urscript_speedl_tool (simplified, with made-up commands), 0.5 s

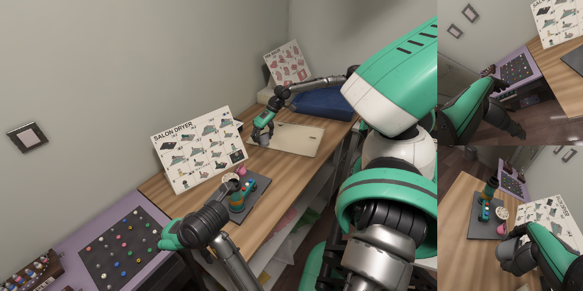R 119 626 852, 1 100 0, -93 1 -38, 43, tips 14 17 124, 24 75 125, 6 75 125, -10 42 56, -22 42 51. L -150 521 294, 0 100 0, 85 0 -52, 96, tips 15 12 123, 21 -106 124, 4 -106 125, -13 -107 122, -28 -104 102. Base. Camera 799, -9 59 80, 99 15 0

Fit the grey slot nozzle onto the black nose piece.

right: speedl(in_tool([0.138, 0.194, -0.060, 0.00, -0.01, -0.46]), a=5)
right: rq_move(180)
right: set_thumb([0.000, 0.000, 0.000])
right: set_index([0.000, 0.000, 0.000])
right: set_middle([0.000, 0.000, 0.000])
right: set_ring([0.000, 0.000, 0.000])
right: set_little([0.000, 0.000, 0.000])
left: speedl(in_tool([0.000, 0.000, 0.000, 0.00, 0.00, 0.00]), a=5)
left: rq_move(0)
left: set_thumb([0.000, 0.000, 0.000])
left: set_index([0.000, 0.000, 0.000])
left: set_middle([0.000, 0.000, 0.000])
left: set_ring([0.000, 0.000, 0.000])
left: set_little([0.000, 0.000, 0.000])
set_base([0.000, 0.000, 0.000])
